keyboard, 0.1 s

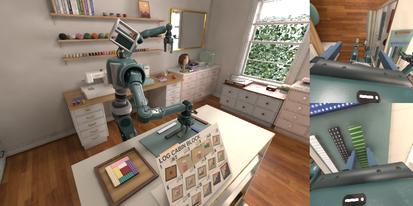R 215 646 834, 0 100 0, 66 0 -75, 29. L 131 170 1475, 0 100 0, 41 0 -91, 110. Base. Camera 1555, 0 45 89, 100 0 0

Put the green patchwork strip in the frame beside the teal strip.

R> a15 r2 s16 x6
